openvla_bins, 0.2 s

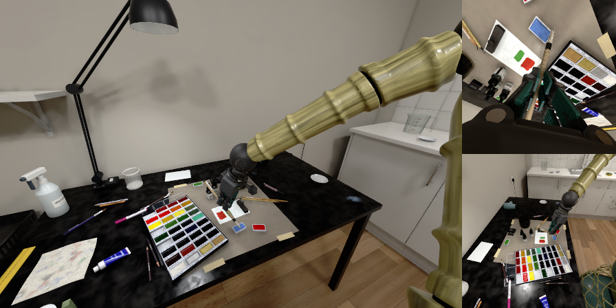R -23 187 637, -27 77 58, -59 34 -73, 10. Base. Camera 561, 0 -91 -42

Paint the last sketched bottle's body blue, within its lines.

131 129 139 128 136 132 0 128 128 128
